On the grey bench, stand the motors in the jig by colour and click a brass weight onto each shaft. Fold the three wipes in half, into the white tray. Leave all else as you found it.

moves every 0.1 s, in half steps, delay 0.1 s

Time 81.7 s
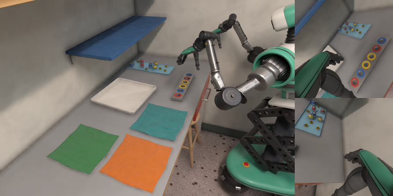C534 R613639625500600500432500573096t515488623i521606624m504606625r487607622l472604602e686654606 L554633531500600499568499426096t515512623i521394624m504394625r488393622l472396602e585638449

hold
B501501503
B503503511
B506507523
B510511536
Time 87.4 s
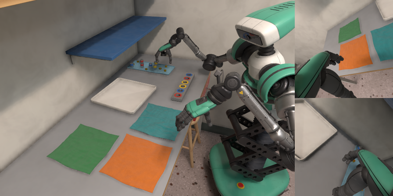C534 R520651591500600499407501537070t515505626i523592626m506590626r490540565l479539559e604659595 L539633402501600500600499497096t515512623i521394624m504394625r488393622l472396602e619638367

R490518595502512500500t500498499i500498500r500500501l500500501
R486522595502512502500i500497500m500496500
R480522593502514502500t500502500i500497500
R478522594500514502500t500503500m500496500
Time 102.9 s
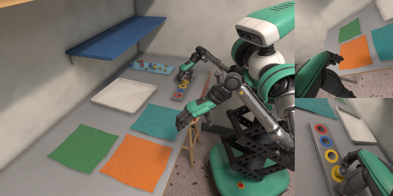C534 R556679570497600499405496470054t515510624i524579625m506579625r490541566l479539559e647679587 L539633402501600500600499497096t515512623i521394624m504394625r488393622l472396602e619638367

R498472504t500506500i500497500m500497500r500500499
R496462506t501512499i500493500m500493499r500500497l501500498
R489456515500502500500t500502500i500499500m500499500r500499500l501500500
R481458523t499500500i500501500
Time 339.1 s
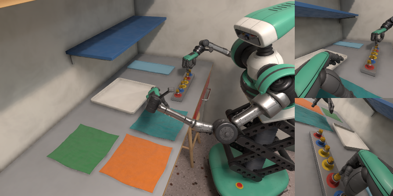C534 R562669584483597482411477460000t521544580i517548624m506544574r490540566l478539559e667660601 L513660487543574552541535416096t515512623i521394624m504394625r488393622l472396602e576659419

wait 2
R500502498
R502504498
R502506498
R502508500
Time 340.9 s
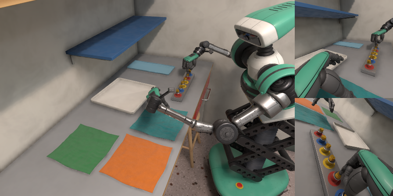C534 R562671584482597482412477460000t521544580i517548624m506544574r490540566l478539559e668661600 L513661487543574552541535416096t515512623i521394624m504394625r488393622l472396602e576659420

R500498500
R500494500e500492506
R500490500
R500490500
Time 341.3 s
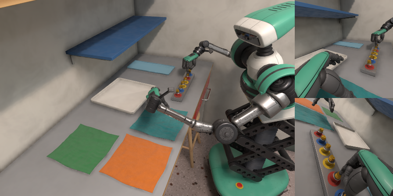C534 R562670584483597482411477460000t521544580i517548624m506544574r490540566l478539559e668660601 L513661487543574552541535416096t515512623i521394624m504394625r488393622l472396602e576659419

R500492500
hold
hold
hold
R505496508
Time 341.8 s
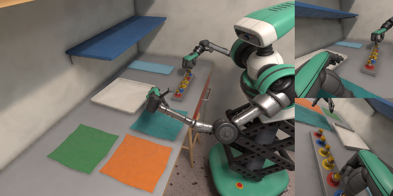C534 R562669584483597483411477460000t521544580i517548624m506544574r490540566l478539559e667659601 L513660487543574552541535416096t515512623i521394624m504394625r488393622l472396602e576659419

R509494517
R516494533
R519496545
R521498549
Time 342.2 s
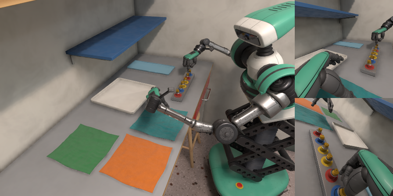C534 R565669590483597482411477460000t521544580i517548625m506544574r490540566l478539559e668660600 L513660487543574552541535416096t515512623i521394624m504394625r488393622l472396602e576659419

R521502547
R516504535
R510504523
R505502510
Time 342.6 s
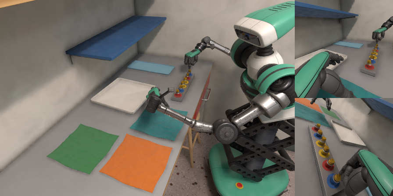C534 R568669597483597482411477460000t521544580i517548625m506544574r490540566l478539559e669661599 L513660487543574552541535416096t515512623i521394624m504394625r488393622l472396602e576659419

hold
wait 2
R500502500
R500506502500502500500
R500506502
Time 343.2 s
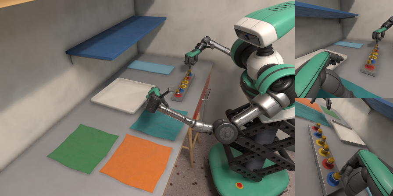C534 R568670598483597482411477460000t521544580i517548625m506544574r490540566l478539559e670661599 L513660487543574552541535416096t515512623i521394624m504394625r488393622l472396602e576659419

R500506500
R500506500
R500508500
R500508500
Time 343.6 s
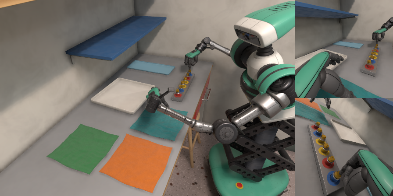C534 R568671598483597482411477460000t521544580i517548625m506544574r490540566l478539559e670661598 L513660487543574552541535416096t515512623i521394624m504394625r488393622l472396602e576659419

R502510500
R502514500
R502516500
R500518500
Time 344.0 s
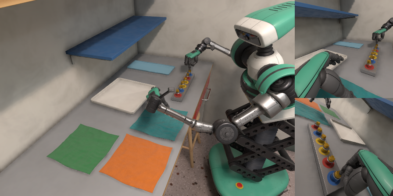C534 R568671598482597483411477461000t521544580i517548624m506544574r490540566l478539559e670662598 L513660487543574552541535416096t515512623i521394624m504394625r488393622l472396602e576659419

hold
hold
hold
R500522500i500501500
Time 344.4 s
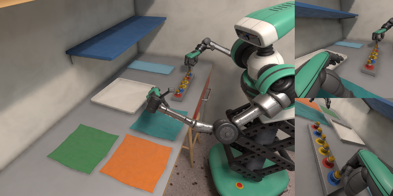C534 R568671598482597482411476461000t521544580i517547624m506544574r490540566l478539559e670662598 L513661487543574552541535416096t515512623i521394624m504394625r488393622l472396602e576659419

R502524500
Ri500501500
hold
Ri500499500
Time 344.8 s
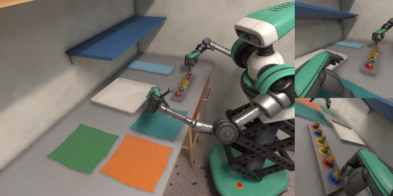C534 R568672598482597483411476461000t521544580i517548624m506544574r490540566l478539559e670662597 L513660487543574552541535416096t515512623i521394624m504394625r488393622l472396602e576659419

hold
Ri500498500
R500520500i500501500
R500514500i500501500
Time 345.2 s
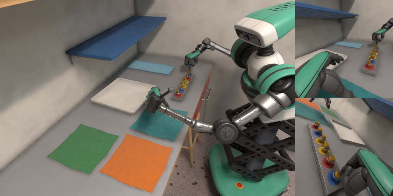C534 R568672598482597483411476461000t521544580i517547624m506544574r490540566l478539559e670662597 L513660487543574552541535416096t515512623i521394624m504394625r488393622l472396602e576659419

R500506500
R500500500i500501500
R500496500
R502492500
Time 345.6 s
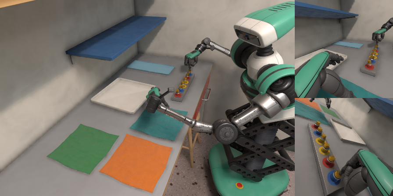C534 R568672598483597482411477461000t521544580i518546624m506544574r490540566l478539559e670662598 L513661487543574552541535416096t515512623i521394624m504394625r488393622l472396602e576659419

R502488500
R500488500i500501500
Re500492506
hold
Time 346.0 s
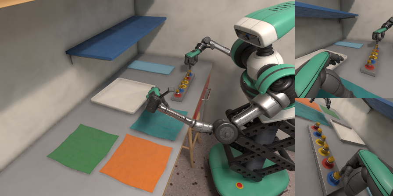C534 R568670598483597483411477460000t521544580i518545624m506544574r490540566l478539559e670661599 L513660487543574552541535416096t515512623i521394624m504394625r488393622l472396602e576659419

Ri500501500
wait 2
R495494488i500501500
R488488475500498500500
R479482457
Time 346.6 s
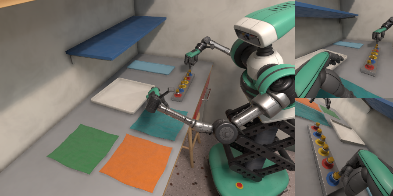C534 R568669597483597482411477460000t521544580i518545623m506544574r490540566l478539559e669660600 L513660487543574552541535416096t515512623i521394624m504394625r488393622l472396602e576659419

R468480444
R458484433
R451488427
R447494423500500500500
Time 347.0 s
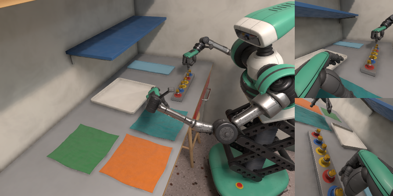C534 R560665585483597483411478460000t521544580i518545623m506544574r490540566l478539559e663657605 L513660487543574552541535416096t515512623i521394624m504394625r488393622l472396602e576659419

R445496423
R447498423500500500500
R453498421e444440540
R463502416500502500500
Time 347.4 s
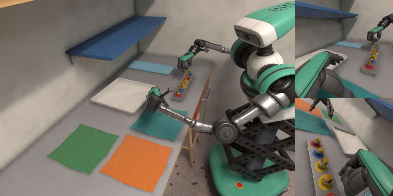C534 R550664569484597483411478459000t521544580i518545623m506544574r490540566l478539559e652647613 L513660487543574552541535416096t515512623i521394624m504394625r488393622l472396602e576659419

R470504412
R476504409
R480502411
R483504417500502500500e416328509
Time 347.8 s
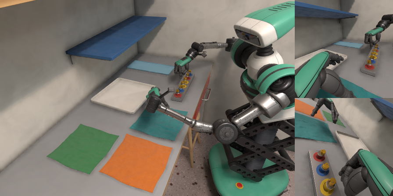C534 R544665551484597483411478460000t521544580i518545623m506544574r490540566l478539559e639627619 L513660487543574552541535416096t515512623i521394624m504394625r488393622l472396602e576659419

R483508419e407330486
R483514419
R483516423498498500500
R486514443
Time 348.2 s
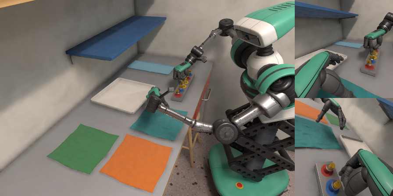C534 R540666535484597484411478460000t521544580i518545623m506544574r490540566l478539559e621600614 L513660487543574552541535416096t515512623i521394624m504394625r488393622l472396602e576659420

R490512465
R495506484
R500502494
hold
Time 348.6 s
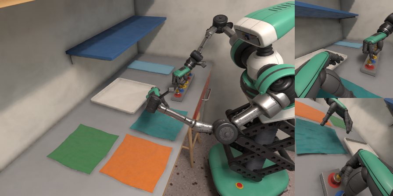C534 R538668529484597483411478460000t521544580i518545623m506544574r490540566l478539559e615598611 L513661487543574552541535416096t515512623i521394624m504394625r488393622l472396602e576659419

hold
hold
R498500504
R496502506
R497502508
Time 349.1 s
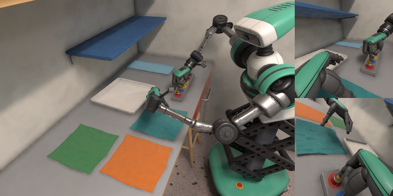C534 R538669529483597483411478460000t521544580i518545623m506544574r490540566l478539559e615598611 L513661487543574552541535416096t515512623i521394624m504394625r488393622l472396602e576659419

R498504506
hold
hold
hold
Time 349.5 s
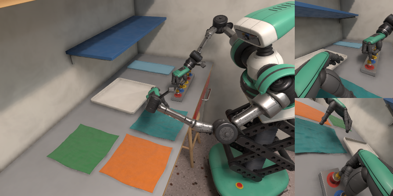C534 R538669530483597483411478460000t521544580i518545623m506544574r490540566l478539559e615598611 L513661487543574552541535416096t515512623i521394624m504394625r488393622l472396602e576659419

R500502500
R500506500
R500508500
R502506498
R502510500
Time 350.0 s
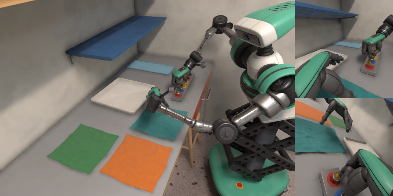C534 R538670530483597483411477460000t521544580i518545623m506544574r490540566l478539559e615599611 L513660487543574552541535416096t515512623i521394624m504394625r488393622l472396602e576659419

R502512500
Ri499502501
R502514500
Ri499504501
